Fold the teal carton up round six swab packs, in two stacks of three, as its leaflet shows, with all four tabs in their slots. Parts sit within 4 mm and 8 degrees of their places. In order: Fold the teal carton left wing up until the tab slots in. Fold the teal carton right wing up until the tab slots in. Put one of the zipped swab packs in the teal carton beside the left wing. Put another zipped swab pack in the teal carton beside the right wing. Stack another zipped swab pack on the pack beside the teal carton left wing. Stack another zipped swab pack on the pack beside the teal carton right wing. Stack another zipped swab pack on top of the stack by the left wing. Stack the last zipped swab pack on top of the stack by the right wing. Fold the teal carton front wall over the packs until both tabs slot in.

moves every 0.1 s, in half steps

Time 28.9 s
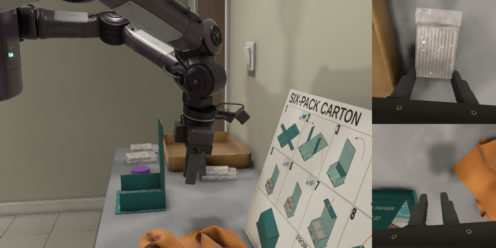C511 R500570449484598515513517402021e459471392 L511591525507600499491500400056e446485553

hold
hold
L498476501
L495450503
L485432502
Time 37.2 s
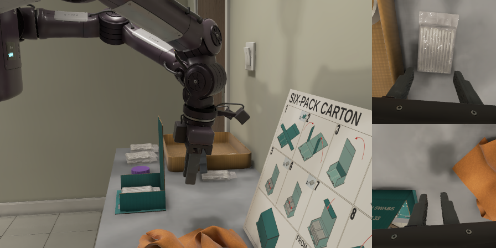C511 R500570449484598515513517402021e459471392 L511590524507600500498500400064e446485553

L496532501
hold
hold
L496498501500500500487
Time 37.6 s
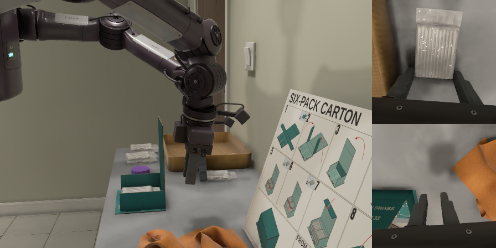C511 R500570449484598515513517402021e459471392 L511594524507600500498500400064e446488552

hold
hold
hold
hold
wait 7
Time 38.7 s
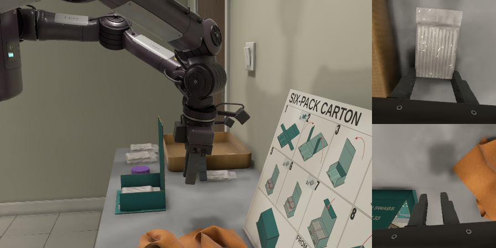C511 R500570449484598515513517402021e459471392 L511594524507600500498500400056e446488552

L495472503
L495446503e500466508
L491424502e498450516
L477414500500498500500e490446528
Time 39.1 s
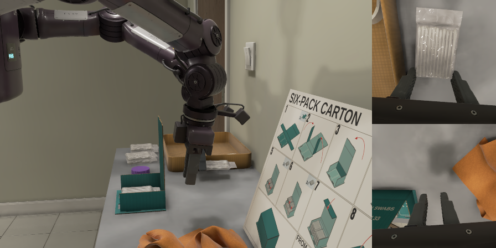C511 R500570449484598515513517402021e459472392 L510584524507600500498500400056e445481555

L446430500e481452547
L414460497499496502500e474466559
L398482495e472482559
L392494493500496500500e471490554
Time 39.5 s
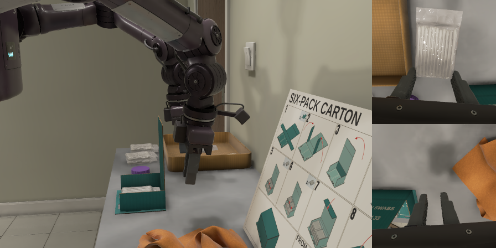C511 R500570449484598515513517402021e459471392 L494573523507600500500500400056e439472568

L389500490500494500500e473494547
L390498487499494502500
L393498483499496502500
L394498477499496502500
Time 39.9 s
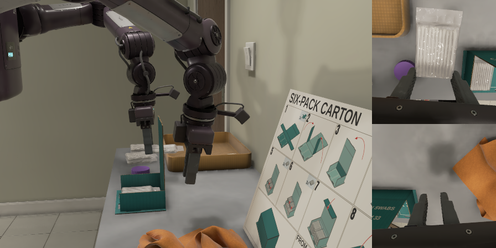C511 R500570449484598515513517402021e459471392 L470573520507600500504500400056e433471578

L403498459499494502500
L420498437500494500500e524502465
L449496414500494500500
L473496400
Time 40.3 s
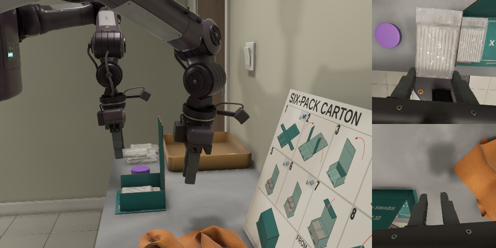C511 R499570449484598515513517402021e460472392 L453573507508600500509500400056e437471571

L492496394499496502500
L500498392500494500500
L503508399
L504520410e520520410
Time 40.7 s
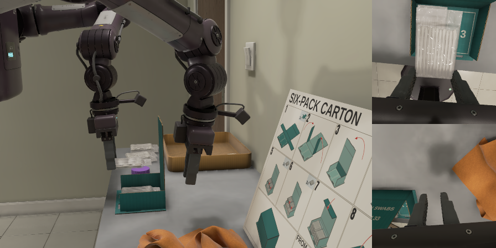C511 R500570449484598515513517402021e460472392 L453573483507600501512501401056e446475549

L506526433498498499500e511516430
L505526460e505518458
L503516482
hold
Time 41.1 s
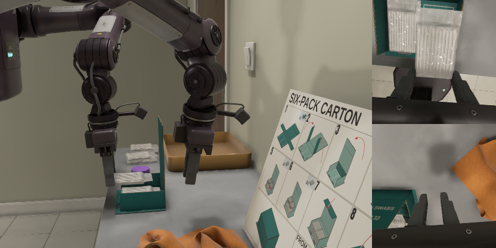C511 R500570449484598515513517402021e460471392 L454578472506600501513500401056e448479538

hold
hold
hold
hold
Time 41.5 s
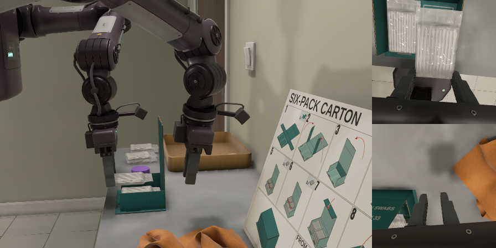C511 R500570449484598515513517402021e460471392 L454578472507600501513500401056e448479538

hold
L499498502
hold
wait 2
L499520502
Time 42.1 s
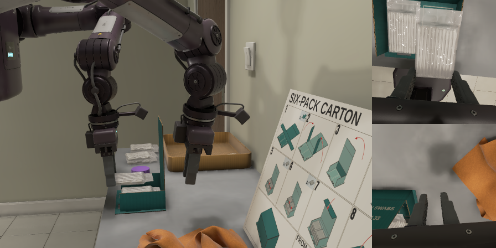C511 R500570449484598515513517402021e460471392 L454578472507600501513500401056e448478538

L501542502501502498500
L501552502
L501552502
L498542501
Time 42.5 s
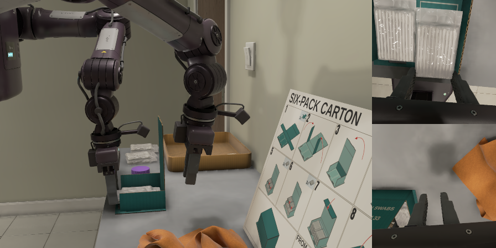C511 R500570449484598515513517402021e460471392 L455589472507600501512500401056e448485536

L498528501500500500510
L498514501500500500508
hold
hold
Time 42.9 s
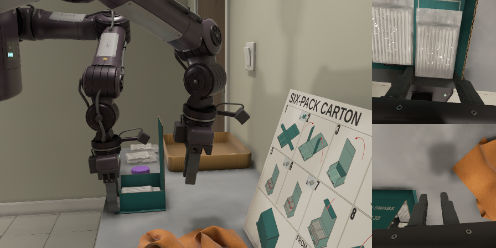C511 R500570449484598515513517402021e460471392 L455593472507600501512500401066e448487535

L496498501
L482498499
L469498500
L473500515500498500500
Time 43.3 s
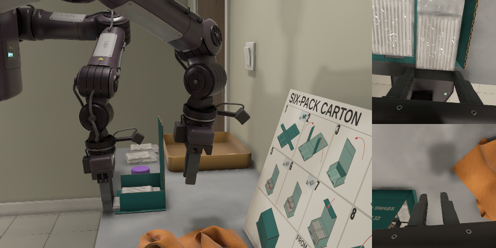C511 R500570449484598515513517402021e460471392 L451593472507600501512500401064e448488535

L485500533500496500500
L493498542
L500498539498498499500
L512500524
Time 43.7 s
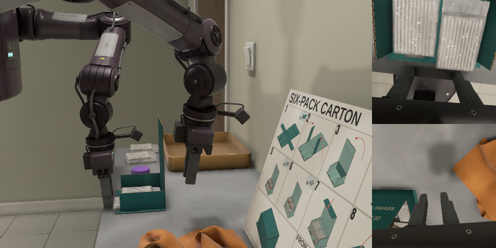C511 R500570449484598515513517402021e460471392 L450593480507600501514500401064e447487543

L524500511
L524498504
L516498502
hold
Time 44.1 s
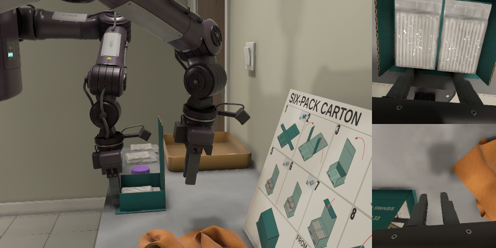C511 R500570449484598515513517402021e459471392 L455593481507600501515500401064e447487544

L499498502
hold
hold
L484480504500500500512
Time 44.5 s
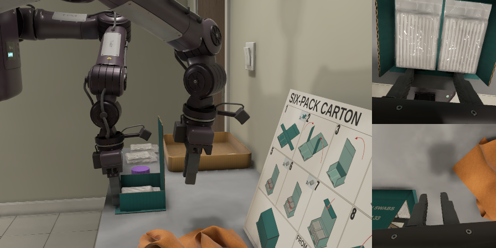C511 R500570449484598515513517402021e460471392 L455593481507600501515500401064e447486544

L475460510e499470510
L475440532e494456531
L478430556
L484442581500498500500
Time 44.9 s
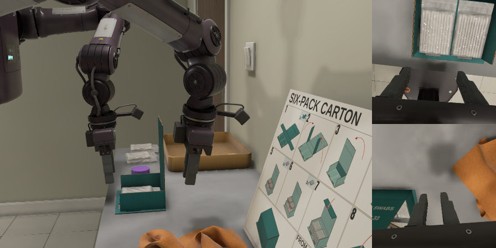C511 R499571448484598515513517402021e459472392 L451581488507600501514500401075e445478553

L492462597500496500500
L496482605500494500500
L498494607501494502500
L500500608501494502500e445488587
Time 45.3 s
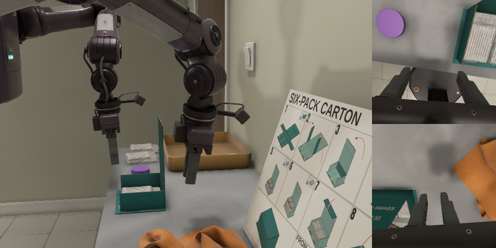C511 R500570449484598515513517402021e459472392 L450576511507600501518500402076e436473574

L500500606500494500500e435488586
L500500608501494498500e429494578
L499500610500494500500
L502498608500494500500e415514570
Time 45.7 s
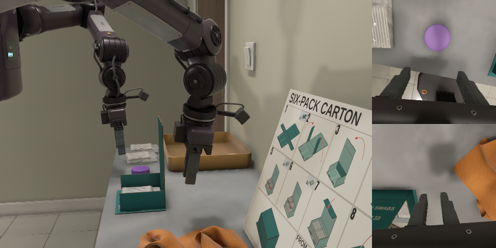C511 R500570449484598515513517402021e460471392 L450576538507600501523499403076e419471593

L500500606502492501500e415524562
L499500603502492501500
L500500598500494500500
L501498579500496500500e441518525
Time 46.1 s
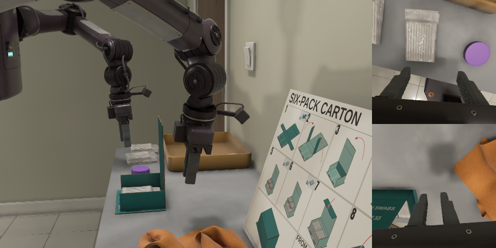C511 R500570449484598515513517402021e460471392 L451576560507600501528499404076e399475605

L499498556e463518513
L499498527502498501500e489508503
L500498506
hold
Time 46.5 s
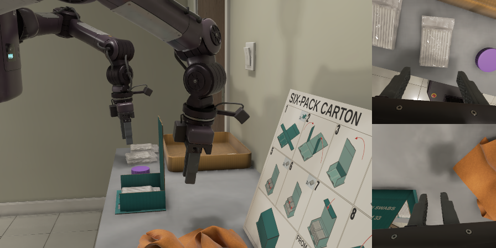C511 R500570449484598515513517402021e459472392 L451576566506600502529500404076e394478607

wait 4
L499498498
hold
L499498498
hold
hold
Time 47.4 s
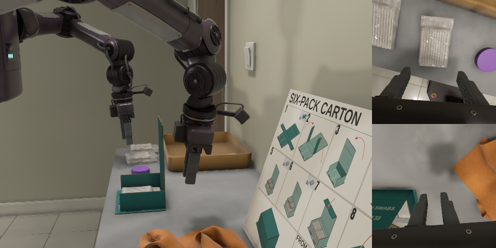C511 R500570449484598515513517402021e459472392 L451576565506600502529500404076e394478607

L496516499
L494534498501502498500
L494546498
L496546499
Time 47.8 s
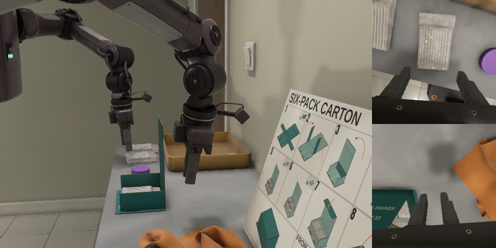C511 R500570449484598515513517402021e459472392 L450583565507600502529500404076e395480606

L498542501
L498532499
L498516499
hold
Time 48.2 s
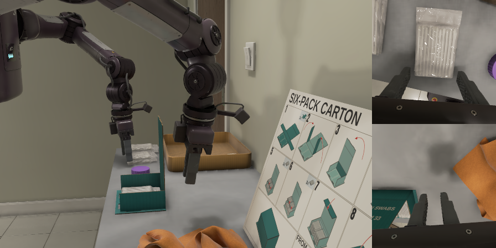C511 R500570449484598515513517402021e459472392 L450591565507600502528500404076e398483606

hold
L499498498500500500475
hold
hold
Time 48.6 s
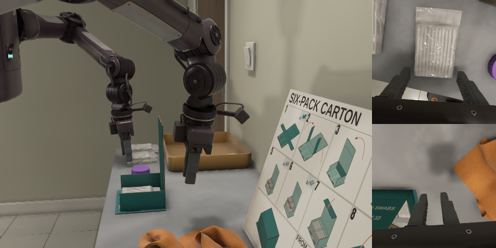C511 R500570449484598515513517402021e459472392 L450590565507600502529500404076e398483606

hold
hold
hold
hold
hold
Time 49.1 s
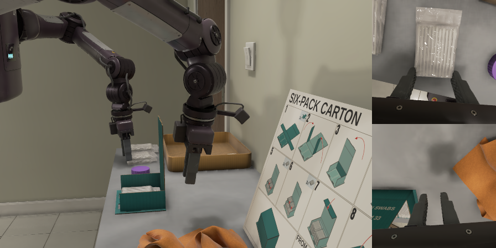C511 R500570449484598515513517402021e459472392 L450590565507600502529500404056e398483606

L498476499
L499450498
L498432485
L498428468
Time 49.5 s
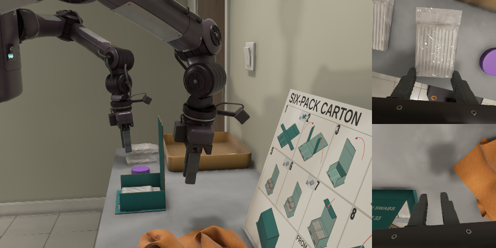C511 R499570449484598515513517402021e459472392 L450581564507600502529500404056e395480606

L498446439500504500500
L499470411500508500500
L499486396501508502500
L498494392499506502500
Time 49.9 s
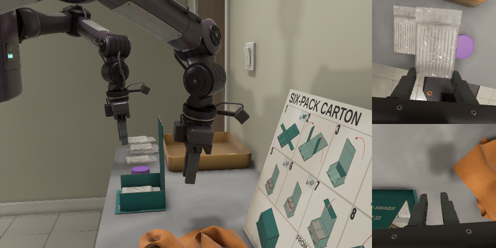C511 R500570449484598515513517402021e459472392 L451573546507600502524500403056e407477601

L498496392500506500500e590494444
L498496394501508498500e589494433
L498496394498508499500e583498423
L498496394498506499500
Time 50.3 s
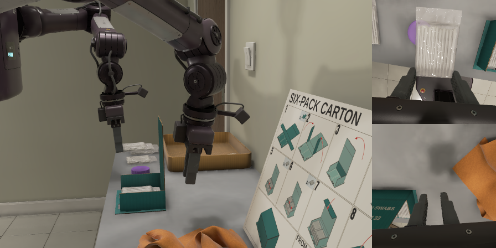C511 R500570449484598515513517402021e460471392 L451573525507600502520501402056e427476586

L500496394498506499500e569490407
L499498396500508500500e562482401
L500506402500506500500e551498404
L501520411500504500500e541514412
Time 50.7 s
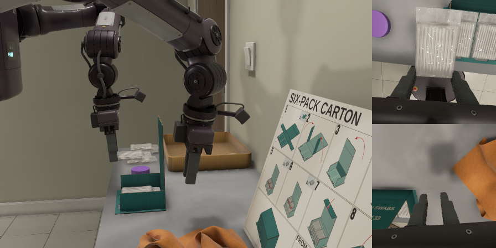C511 R500570449484598515513517402021e460471392 L451573499507600502514501401056e441474565

L505528435
L505526458
L501514482
L499504498
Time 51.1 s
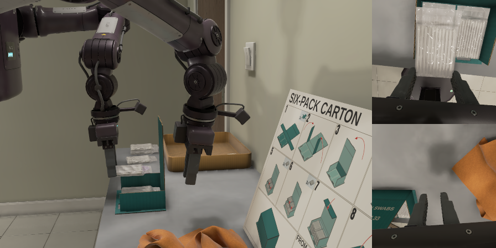C511 R500570449484598515513517402021e460471392 L452578488507600502513501401056e445478554

hold
hold
L498498501
hold
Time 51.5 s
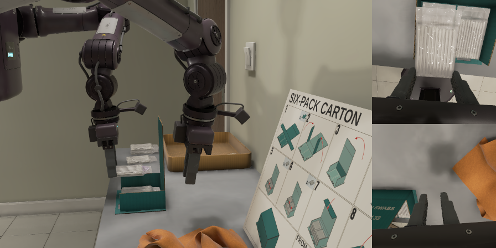C511 R500570449484598515513517402021e459471392 L452578488507600501513500401056e445478554

L497498503
hold
L499498504
hold
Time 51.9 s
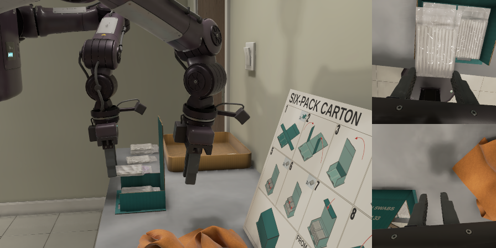C511 R500570449484598515513517402021e459471392 L452578489507600501513500401056e445478554

hold
hold
L499516502498502499500
L501534502
L501540502500502500500
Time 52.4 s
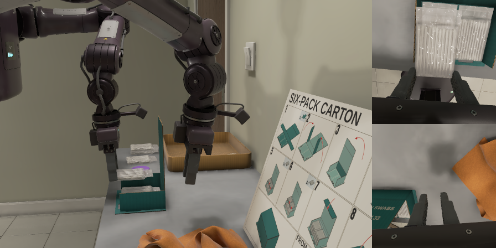C511 R500570449484598515513517402021e459472392 L453581489507600501513500401056e445480554

L499538502
L499532502
L498522499499500498510
L498510501501500498508
